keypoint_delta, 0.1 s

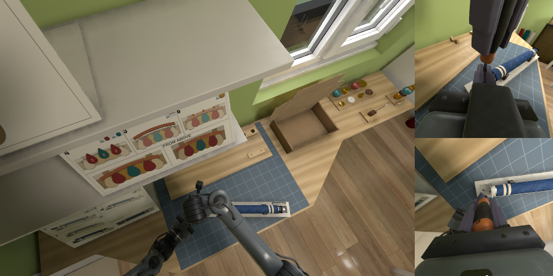R -40 823 -5, 0 100 0, 100 0 6, 34. L -43 892 -6, 66 20 72, 74 0 -67, 6. Base. Head 0 69. Camera 989, 0 93 36, 100 0 0

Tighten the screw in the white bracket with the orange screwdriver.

R500501501513500519487500481 L500500500504500497497500503 E499500
